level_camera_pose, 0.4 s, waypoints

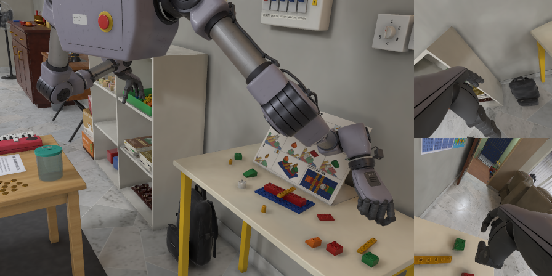R 457 519 845, 0 100 0, 29 0 -96, 9, tips 15 29 108, 22 63 110, 5 43 74, -11 40 66, -27 37 59. L -309 428 1640, 0 100 0, -52 0 -85, 96, tips 15 12 123, 26 -105 124, 5 -106 125, -16 -106 122, -40 -102 103. Base. Camera 647, 2 34 94, 100 -5 0
R614630461500600500529500404009t500500500i500500500m500500500r500500500l500500500 L423607660500600500448500415096t500500500i500500500m500500500r500500500l500500500 B500500500

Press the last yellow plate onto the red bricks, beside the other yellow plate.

R620636471500600500543500410014t500497500i500504500r500500499
